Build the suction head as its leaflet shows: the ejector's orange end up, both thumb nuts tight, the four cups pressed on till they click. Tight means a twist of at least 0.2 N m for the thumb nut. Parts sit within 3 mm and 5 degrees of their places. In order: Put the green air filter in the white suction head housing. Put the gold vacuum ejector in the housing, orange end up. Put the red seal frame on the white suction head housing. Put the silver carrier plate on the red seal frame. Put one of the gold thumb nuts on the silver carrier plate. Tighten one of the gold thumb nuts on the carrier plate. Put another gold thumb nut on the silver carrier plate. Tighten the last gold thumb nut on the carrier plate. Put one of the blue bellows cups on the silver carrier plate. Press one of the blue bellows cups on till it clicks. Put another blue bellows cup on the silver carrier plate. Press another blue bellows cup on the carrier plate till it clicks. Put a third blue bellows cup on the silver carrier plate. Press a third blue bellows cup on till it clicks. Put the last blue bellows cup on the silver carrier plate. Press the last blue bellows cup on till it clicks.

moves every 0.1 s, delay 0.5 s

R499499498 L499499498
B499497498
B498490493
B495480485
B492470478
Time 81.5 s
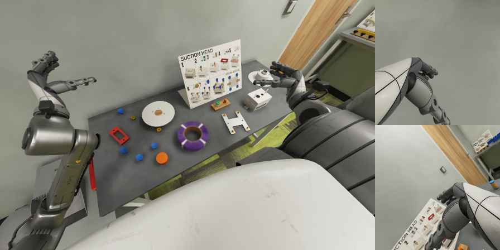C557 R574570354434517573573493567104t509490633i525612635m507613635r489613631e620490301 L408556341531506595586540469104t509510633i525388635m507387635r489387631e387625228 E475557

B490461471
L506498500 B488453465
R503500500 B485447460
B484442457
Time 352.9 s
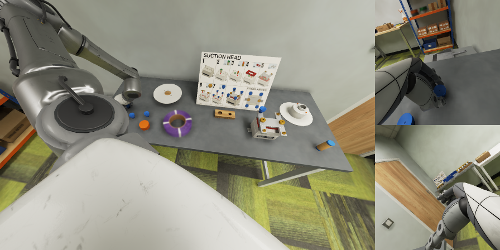C557 R642572221535517592594493466104t509490633i525612635m507613635r489613631e618493154 L403647384495594533599500515024t515472635i526432637m507433636r489457571e398527348 E538557

L500495499t501487497i498510497r500500497
L500491499t501487497r500500497
L499487499t501487496m500504498r500499497
L499485499t501487496r500499497
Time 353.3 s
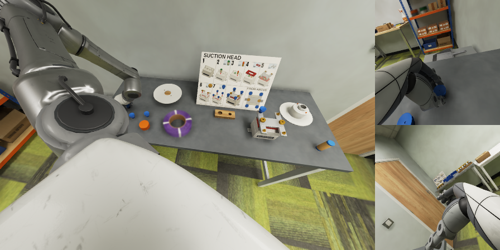C557 R642572221535517592594493466104t509490633i525612635m507613635r489613631e618493154 L403647384495594532599500515020t515469635i526433636m507433635r489457568e398527348 E538557

L500487499t500487496r500499497
L500491499t500487496r500499497
Lt500487496i498510497
L500498500t500487496r500499499
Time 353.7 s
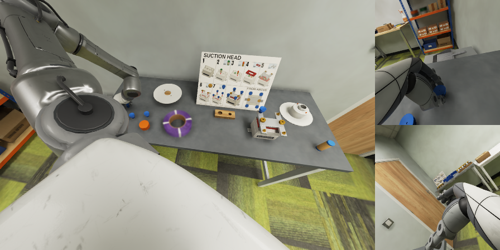C557 R642572221535517592594493466104t509490633i525612635m507613635r489613631e618493154 L403644384495594532599500515018t515468634i526434636m506435635r489456565e396526346 E538557

Lt500487497m500504499r500499499
Lt500486497
Lt500486496
Lt500486496m500504498
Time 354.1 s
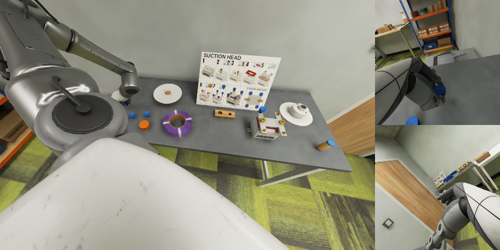C557 R642572221535517592594493466104t509490633i525612635m507613635r489613631e618493154 L403640384495594532599500515017t516467634i526434636m506435634r489455561e394524343 E538557

L500499498t499485496m500505498
L501499498t499486496i498510497
Lt499486496
Lt499485496
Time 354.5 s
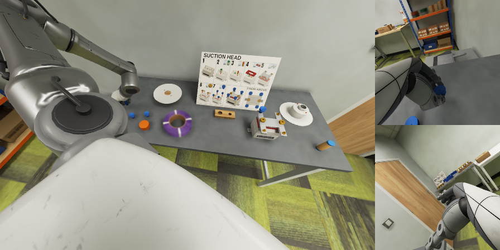C557 R642572221535517592594493466104t509490633i525612635m507613635r489613631e618493154 L403640384495594532599500515017t516467634i526434636m507435635r489454560e394524343 E538557

Lt499485496
Lt499485496
L506495498500501500500t499486496
L516489496500503500500t498486496
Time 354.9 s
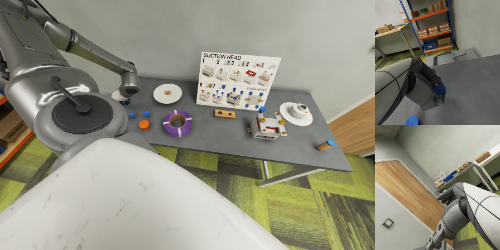C557 R642572221535517592594493466104t509490633i525612635m507613635r489613631e618493154 L404640384495594532599500515016t516467634i526434636m507435635r489454560e394524343 E538557

L529485494500506500500t498486496
L540484493500509500500t498486496
L548485492500511500500t498486496
L550486492500512500500t498486495
L551487492500513500500t498486495e522498518
L550487492500512500500t498486495m500504498
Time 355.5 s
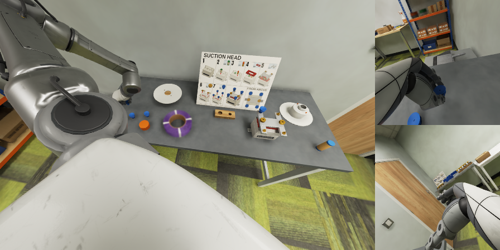C557 R642572221535517592594493466104t509490633i525612635m507613635r489613631e618493154 L407638384496594533599500513016t516467634i526434636m507435635r489454560e394523343 E538557

L550487492500512500500t498486496
L550489491499512500500t497486496
L551489491500512499500t497486496i499510497
L551489491500512499500t497486496e536500519
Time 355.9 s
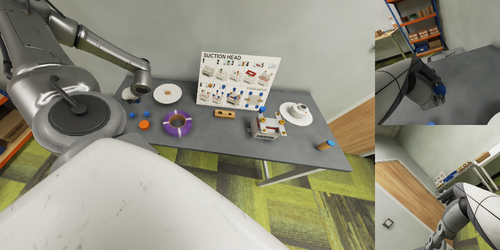C557 R642572221535517592594493466104t509490633i525612635m507613635r489613631e618493154 L426632381500594533600501497016t516467634i526434636m507435635r489454560e398523347 E538557

L550489492500513500500t497486496e540498518
L551489492500513500500t497486496i498509497e541498517
L550490492500512500500t497486496e541498515
L550490492500512500500t497486496e542498513
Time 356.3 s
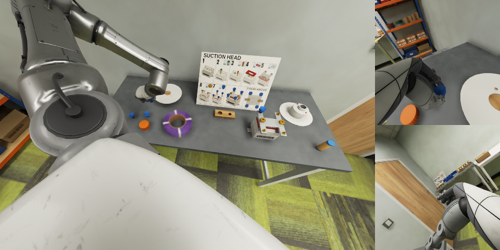C557 R642572221535517592594493466104t509490633i525612635m507613635r489613631e618493154 L451626377507595532597501477016t516467634i526434636m507435634r489454560e413523357 E538557

L550490492500512499500t497486496e542498510
L551491492499512499500t497486496
L551491492500513500500t497486496
L550491492500513500500t497486496
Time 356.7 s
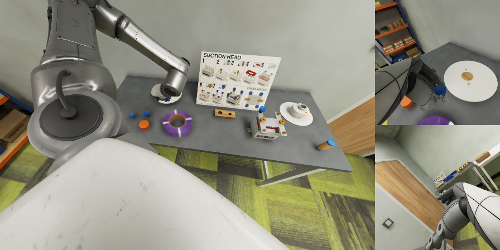C557 R642572220535517592594493466104t509490633i525612635m507613635r489613631e617492154 L471622373512595530592501461016t516467634i527435636m507435634r489454560e426522363 E538557

L550491492500512499500t497486496
L550491492500512499500t496486496
L550492492500513499500t496486496
L550492492500513499500t496486496e536495496
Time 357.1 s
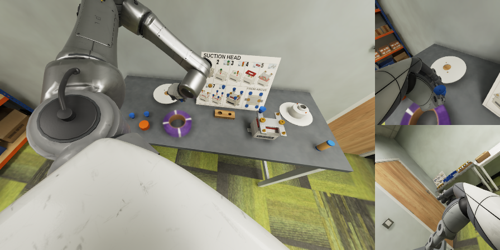C557 R642572220535517592594493466104t509490633i525612635m507613635r489613631e617493154 L496618370517595527582501443016t516467634i527435636m507435634r489454560e450522368 E538557

L550492492500512499500t496486496e537495494
L550492492500512499500t496486496
L550492493500512499500t496486496
L550493493500512499500t496486496
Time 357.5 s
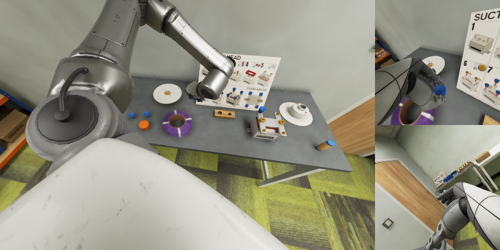C557 R642572220535517592594493466104t509490633i525612635m507613635r489613631e617493154 L516614366521595524572501431016t516467634i527435636m507435634r489454560e462521368 E538557

L550494493500513499500t496486496
L550494493500513499500t496486496
L550495493500513499500t496486496
L550495492500512499500t496486496
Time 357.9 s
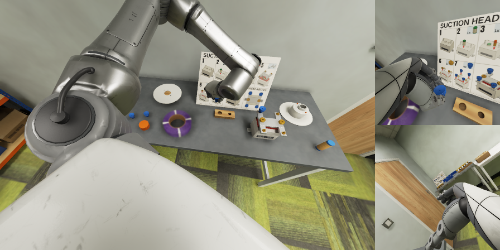C557 R642572220535517592594493466104t509490633i525612635m507613635r489613631e617493154 L538611363525595519558501419016t516467634i527435636m507435634r489454560e478519366 E538557

L550496493500512499500t496486496m500503499
L550497493500513499500t496486496
L551498493501513499500t496486496
L551500493501512498500t495486496
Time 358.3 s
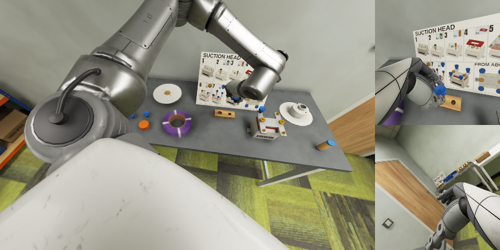C557 R642572220535517592594493466104t509490633i525612635m507613635r489613631e617493154 L561609359528595514542501409016t516467634i527435636m507435634r489454560e492520362 E538557

L550503494500512498500t495486496
L549505494500512499500t495486496
L542510495500511499500t495486496
L533517496501509498500t495486496
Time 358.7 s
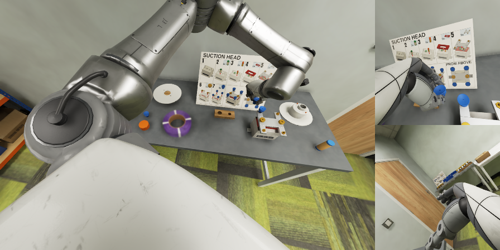C557 R642572220535517592594493466104t509490633i525612635m507613635r489613631e617493155 L587608355530595507522501403016t516467634i527435636m507435634r489454560e508522354 E538557

L519518498501506498500t495486496
L506516499t495486496
L499511501500501499500t495486496
L498505501t495486496
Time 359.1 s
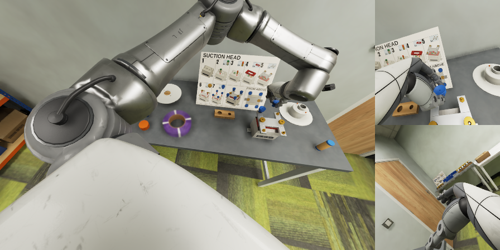C557 R642572220535517592594493466104t509490633i525612635m507613635r489613631e617492155 L609610352530595502505501400016t516467634i527435636m507435635r489454560e519529347 E538557

Lt495486496
L498500500500500499500t495486496
Lt495486496
Lt495486496
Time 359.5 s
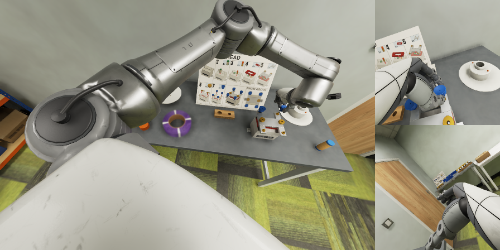C557 R641572220535517592594493466104t509490633i525612635m507613635r489613631e616492155 L616617350531595500498501400016t516467634i527435636m507435635r489454560e523534345 E538557

Lt495486496
Lt495486496
Lt495486496
L498498501t495486496
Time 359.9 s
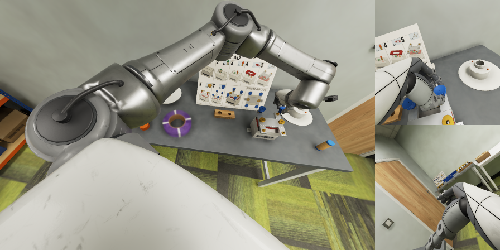C557 R642572220535517592594493466104t509490633i525612635m507613635r489613631e617493155 L616618351532595500497501400016t516467634i527435636m507435635r489454560e523535345 E538557

L497498501t494486496
Lt494486496
Lt494486496
Lt494486496
L499500499t494486496
L499502499501500501500t494486496
L499504499502500501500t494486496
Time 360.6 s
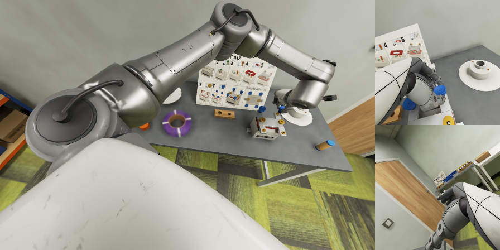C557 R642572220535517592594493466104t509490633i525612635m507613635r489613631e617493155 L616618351532595500497501400016t516467634i527435636m507435635r489454560e522535345 E538557

L498505500502500501500t494486496
L498505500t494486496
L498505499t494486496
L498507499t494486496
L499507499t494486496
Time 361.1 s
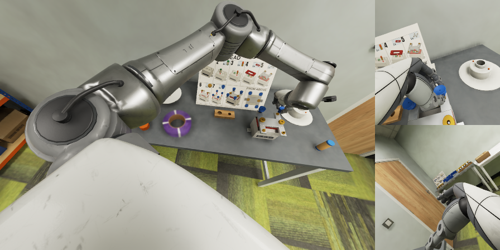C557 R642572220535517592594493466104t509490633i525612635m507613635r489613631e617492155 L616619351531595501497502400016t516467634i527435636m507435635r489454560e523535345 E538557

L499503500t494487496
Lt494486495
Lt495487496m500502499
Lt496489497i498507498m500501500
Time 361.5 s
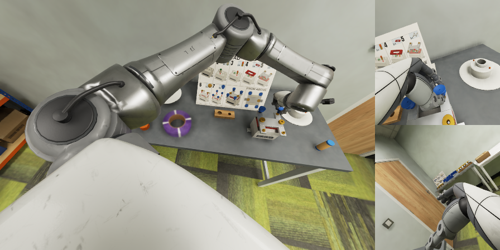C557 R642572221535517592594493466104t509490633i525612635m507613635r489613631e617493155 L616621351530595502497503400015t516467634i527435636m507435634r489454560e524537344 E538557

Lt498494499i499504499
L499499500501500499500t500499500i500501500m500501500
L499499500502500499500t500499500i500501500m500500499
Lt500499500i500500499m500499500
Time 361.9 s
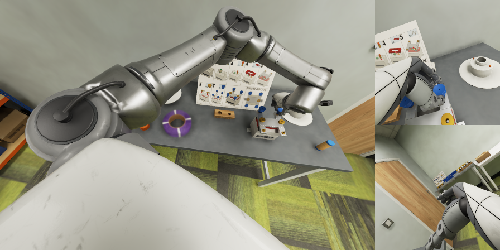C557 R642572220535517592594493466104t509490633i525612635m507613635r489613631e617493155 L616622351530595502497503400018t515468634i527434636m507435634r489454560e524537344 E538557

L498498499501500500500t500499499i499500499
L498498499502500500500t500500499i499499499m500499500
L499498500t500503499i499496500m500495500
L499497500501499500500t499507499i500490499m500489500r500502505
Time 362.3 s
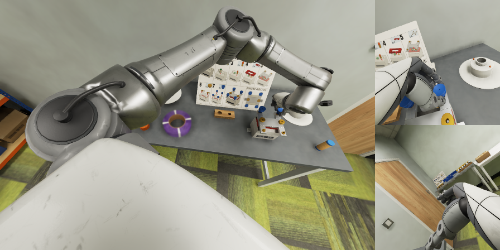C557 R642572220535517592594493466104t509490633i525612635m507613635r489613631e617493155 L616622351531595503497504400021t515471635i528433637m507434635r489454560e524537344 E538557

L498495499502499500500t499509499i499489499m500488500r500503507
L498493499t499505500i499493499m500493500r500502508
L498489499501500500500t500500501i499498500r500501506
L498485500501500500500t500497501r500500504
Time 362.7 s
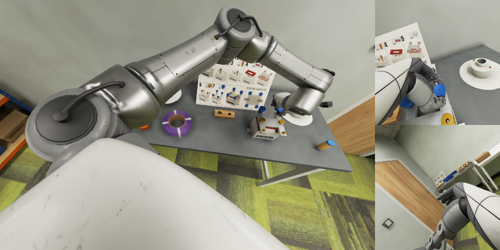C557 R642572220535517592594493466104t509490633i525612635m507613635r489613631e617492155 L616622351531595505497507400025t515472634i527431636m507432635r489454560e525536343 E538557

L499485498502500500500
L501490492503499500500i500501500
L503495486505499499500m500500501r500500501
L505498483506499499500
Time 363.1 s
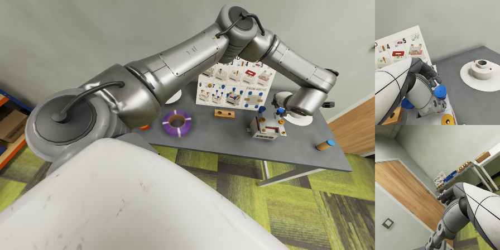C557 R641572220535517592594493466104t509490633i525612635m507613635r489613631e616492155 L616619351531595508498509400042t514479634i526421635m507421635r489457569e525535343 E538557

L504501484505499500500
L502504490504499500500
L500506495502500500500
L498508498
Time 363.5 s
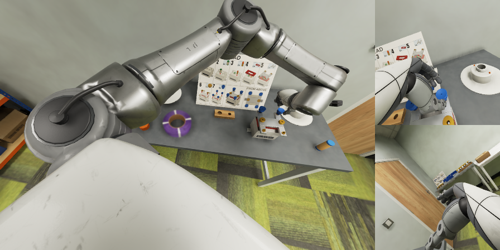C557 R642572220535517592594493466104t509490633i525612635m507613635r489613631e617493154 L617615348531594512499513401039t514477634i526422635m507421635r489457571e527532340 E538557

L498508500
L498507500
L499508500m499500501
L499509500
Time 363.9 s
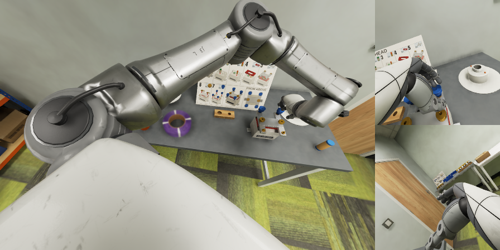C557 R641572221535517592594493466104t509490633i525612635m507613635r489613631e616493155 L619616344531593518500519402039t514477634i526422635m507421636r489457571e531532336 E538557

L499510500
hold
Lm499500503
hold
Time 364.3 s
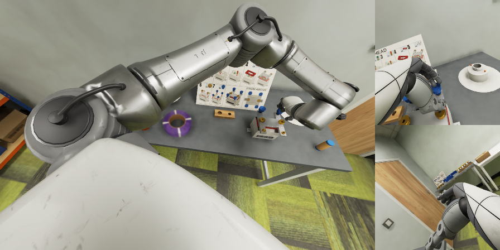C557 R642572221535517592594493466104t509490633i525612635m507613635r489613631e617493155 L619618344531593519500520402039t514477634i526422635m508421634r489457571e532534336 E538557

Lm498500504
L495503500498499500500t500502500i500497500m498497504
L489491500499498500500m498496504
L476485502499495499500i500498500m498496503
L460486504499491499500t500501500m500498500
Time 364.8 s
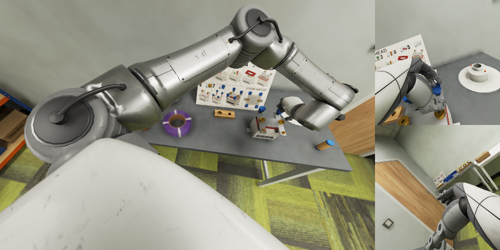C557 R642572221535517592594493466104t509490633i525612635m507613635r489613631e617493155 L619618344531593520500521402039t514477634i526422635m507422633r489457571e533535336 E538557

L447492503498488500500m501500498
L443497503498487500500m501501498
L443500504498486500500
L444502505498486501500
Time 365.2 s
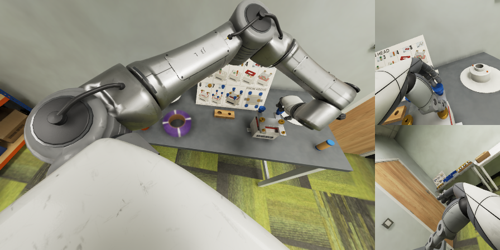C557 R641572221535517592594494466104t509490633i525612635m507613635r489613631e616492155 L614615344531593521503521402043t514478634i526419635m506419638r489457571e529530337 E538557

L443502505498486501500
L443502505498486501500
L442503504498486501500
L442503504498485500500
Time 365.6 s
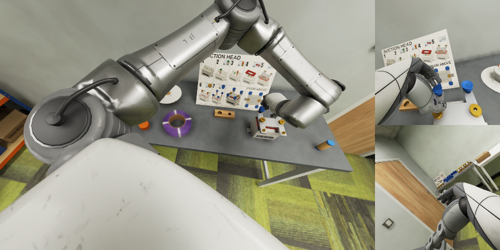C557 R642572221535517592594493466104t509490633i525612635m507613635r489613631e617492155 L592613346528593524521519404044t514479634i526419635m506419636r489457571e521526345 E538557

L443503504498485500500
L443504504498486501500
L443504505498486500500e474495512
L443505505498486500500e476489509
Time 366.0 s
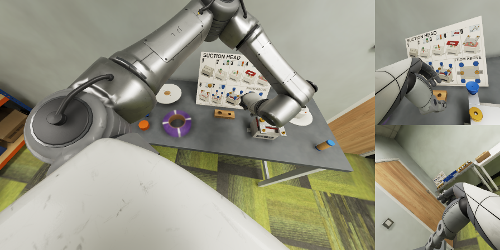C557 R642572220535517592594493466104t509490633i525612635m507613635r489613631e617492155 L571614348524593526537516409044t514479634i526419635m507419636r489457571e513524351 E538557

L443504504498486500500e473493510
L443504504498486500500
L442505505498486500500
L443505505499486500500
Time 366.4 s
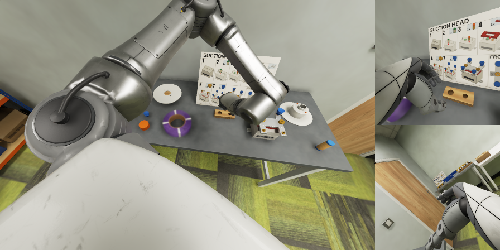C557 R642572220535517592594493466104t509490633i525612635m507613635r489613631e617492155 L544616350519594528558513419044t514479634i526419635m507419636r489457571e499524360 E538557

L443505505499485500500
L443505504498485500500
L443505504498486499500
L443506504499487499500e453500503
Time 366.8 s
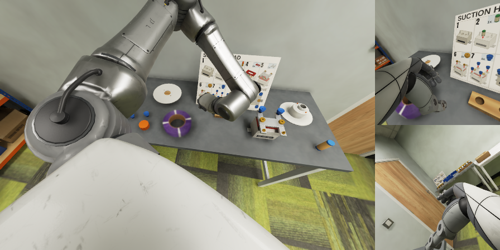C557 R642572220535517592594493466104t509490633i525612635m507613635r489613631e617492155 L520618353514595529573510432044t514479634i526419635m507419636r489457571e484523365 E538557

L443506504499486499500
L444506504499486499500
L444506505499486499500
L445506505499486499500
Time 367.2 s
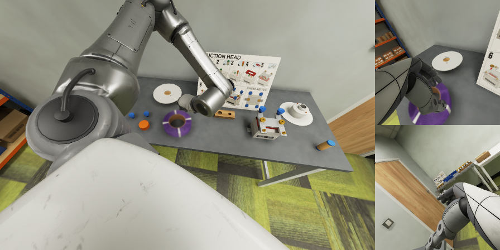C557 R642572220535517592594493466104t509490633i525612635m507613635r489613631e617492155 L496621355510595530585507448044t514479634i526419635m507419636r489457571e465524369 E538557

L444507505500486499500
L444507504500487499500
L445507504500487499500
L445507504500486499500
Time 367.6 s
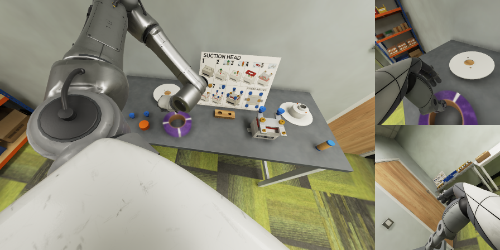C557 R642572220535517592594493466104t509490633i525612635m507613635r489613631e617493154 L475623357506595530593505464044t514479634i526419635m507419636r489457571e448524368 E538557

L445508505500486499500
L445509504500487499500
L449510504500488499500
L455511504500490499500
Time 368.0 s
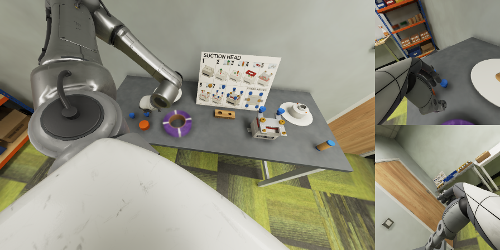C557 R642572220535517592594493466104t509490633i525612635m507613635r489613631e617493154 L448627359502595530599502486044t514479634i526419635m507419636r489457571e417523359 E538557

L466512504500492499500
L481513503500495500500e495505497
L493511502500498500500
L498506500
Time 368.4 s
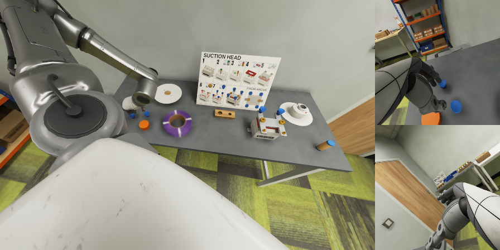C557 R642572221535517592594493466104t509490633i525612635m507613635r489613631e618493155 L425631362498596529600500506044t514479634i526419635m507419636r489457571e397522346 E538557

L500501499
hold
hold
hold
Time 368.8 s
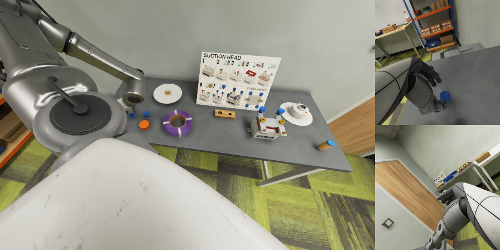C557 R642572221535517592594493466104t509490633i525612635m507613635r489613631e618492155 L415637363497596529599499514044t514479634i526419635m507419636r489457571e394523343 E538557

hold
L501500499
hold
L501499499
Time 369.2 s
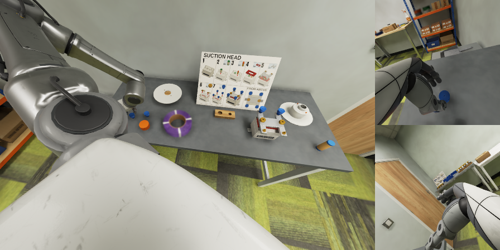C557 R642572221535517592594493466104t509490633i525612635m507613635r489613631e618492155 L415637363497596529599499514044t514479634i526419635m507419636r489457571e394523343 E538557

L500499499
hold
L499501499
L498509500
L497519501500499501500
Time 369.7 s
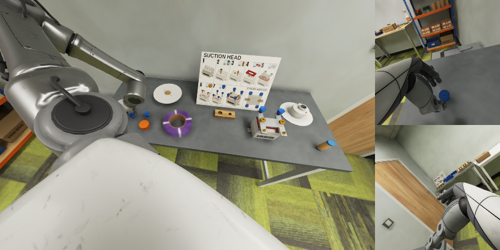C557 R642572221535517592594493466104t509490633i525612635m507613635r489613631e618492155 L416638363497596529599499514044t514479634i526419635m507419636r489457571e394524343 E538557

L498522502
L499519502
L499510501
L499502499
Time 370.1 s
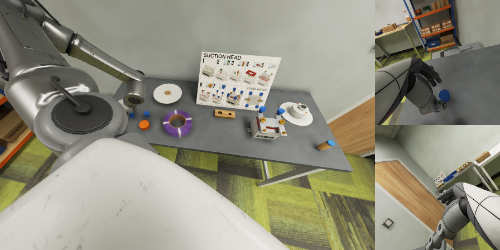C557 R642572221535517592594493466104t509490633i525612635m507613635r489613631e618492155 L416638363497596529599499514044t514479634i526419635m507419636r489457571e395524344 E538557

hold
hold
L500500500t500498500i500501500m500502499
L500500500t501495500i500504500m500506499
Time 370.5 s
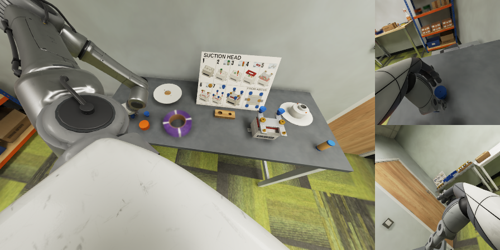C557 R642572221535517592594493466104t509490633i525612635m507613635r489613631e617492154 L415646364495596529599500515044t514479634i526419635m507419636r489457571e400529349 E538557

Li500504500
Lt501495500i500504500m500505500
Lt501496500i500504500m500504500
Lt501496500i500504500m500504500
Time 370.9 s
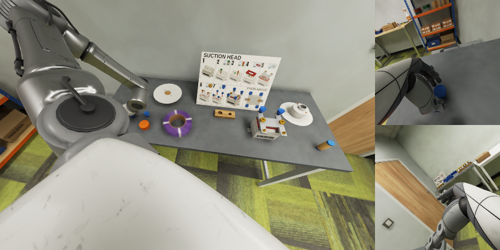C557 R642572221535517592594493466104t509490633i525612635m507613635r489613631e618492155 L415647364495596529599500515044t514479634i526419635m507419636r489457571e400529350 E538557

Lt501496500i500504500m500504500
Lt501496500i500504500m500504500
Lt501496500i500504500m500504500
Lt500501500i499500500m500504500
